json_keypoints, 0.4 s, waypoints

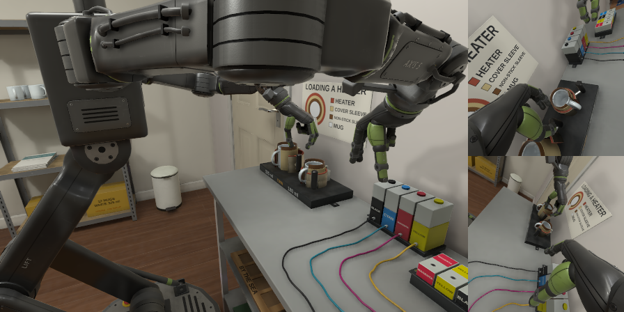R 515 -333 192, 0 -1 -100, 33 94 -1, 93, tips 15 -8 124, 23 98 127, 6 102 126, -10 40 66, -21 39 59. L 561 -16 148, 0 -1 -100, -80 61 -1, 36, tips 15 -21 125, 24 -73 126, 7 -73 125, -10 -40 66, -21 -39 60. Base. Camera 100 -707 394, 30 90 -32, 94 -33 -5
{"right": {"points": [514.8, -332.8, 312.2, 495.9, -386.8, 192.5, 533.3, -280.0, 191.8], "thumb": [15.1, -8.0, 124.3], "index": [23.3, 97.9, 126.7], "middle": [6.4, 102.4, 125.7], "ring": [-9.8, 40.4, 66.0], "little": [-20.8, 38.6, 59.1]}, "left": {"points": [561.0, -14.4, 268.3, 538.5, 1.5, 148.2, 583.3, -32.5, 148.5], "thumb": [14.7, -21.4, 124.6], "index": [23.8, -72.7, 125.6], "middle": [6.6, -72.6, 125.2], "ring": [-9.8, -40.0, 66.2], "little": [-21.3, -38.7, 59.9]}, "base": [0.0, 0.0, 0.000]}

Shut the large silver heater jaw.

{"right": {"points": [514.8, -333.4, 312.0, 495.8, -387.4, 192.3, 533.3, -280.5, 191.7], "thumb": [15.2, -8.1, 124.6], "index": [23.7, 102.1, 124.5], "middle": [6.4, 102.2, 125.7], "ring": [-9.9, 40.5, 65.6], "little": [-20.5, 38.6, 59.1]}, "left": {"points": [565.2, 0.4, 256.1, 542.0, 15.5, 136.1, 588.1, -16.5, 136.2], "thumb": [14.8, -21.9, 124.6], "index": [24.3, -72.1, 125.4], "middle": [6.6, -72.7, 125.1], "ring": [-9.9, -40.0, 66.3], "little": [-21.1, -38.8, 59.9]}}
